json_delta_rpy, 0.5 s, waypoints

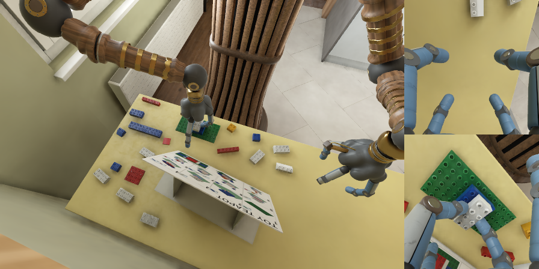R 383 -82 752, 0 0 -100, 0 100 0, 24, tips 0 -21 177, 118 0 177, 0 23 178, -115 0 177. L 450 461 844, -1 0 -100, -70 -71 0, 106, tips 0 63 179, 63 0 179, 0 -63 179, -63 0 179. Base. Camera 785 94 1493, -43 -16 -89, -35 94 0

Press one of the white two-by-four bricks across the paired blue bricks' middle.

{"right": {"position": {"x": -2.3, "y": -0.5, "z": -1.6}, "grip": 0.05, "thumb": {"thumb_x": 0.0, "thumb_y": 27.3, "thumb_z": -18.2}, "index": {"index_x": 0.4, "index_y": 0.0, "index_z": -0.1}, "middle": {"middle_x": 0.0, "middle_y": -40.1, "middle_z": -29.0}, "ring": {"ring_x": -0.9, "ring_y": 0.0, "ring_z": -0.2}}, "left": {"position": {"x": 0.2, "y": -0.1, "z": 0.0}, "rotation": {"roll": 0.1, "pitch": 0.0, "yaw": 0.0}, "index": {"index_x": 0.3, "index_y": 0.0, "index_z": 0.0}, "middle": {"middle_x": 0.0, "middle_y": -0.3, "middle_z": 0.0}, "ring": {"ring_x": -0.3, "ring_y": 0.0, "ring_z": 0.1}}, "base": {"forward": -0.1, "left": -0.1, "turn_left": 0.0}}
